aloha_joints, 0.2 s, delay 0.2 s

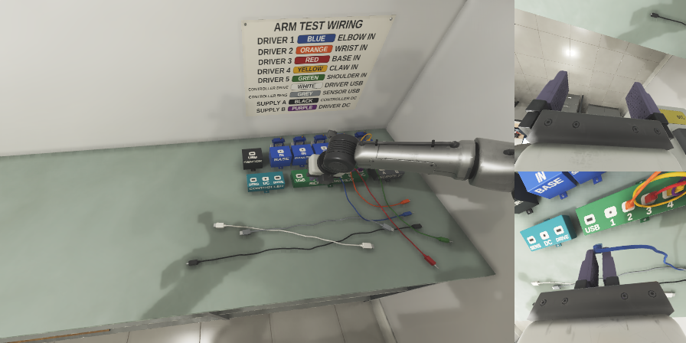R joints 104 46 -123 101 78 -53 72, 591 -267 951, 35 3 -93, -18 -98 -10, 11. L joints 159 76 -126 128 121 -106 52, 311 365 1218, 0 0 -100, 0 -100 0, 94. Torso joints 329. Base. Head -10 52. Camera 234 -13 1471, 61 -11 -79, -17 -98 0
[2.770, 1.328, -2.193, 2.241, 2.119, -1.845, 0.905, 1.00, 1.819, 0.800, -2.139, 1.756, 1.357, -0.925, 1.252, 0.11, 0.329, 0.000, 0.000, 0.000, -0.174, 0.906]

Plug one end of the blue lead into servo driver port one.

[2.770, 1.328, -2.192, 2.241, 2.119, -1.846, 0.905, 1.00, 1.764, 0.774, -2.168, 1.638, 1.198, -0.836, 1.151, 0.00, 0.329, 0.000, 0.000, 0.000, -0.173, 0.906]
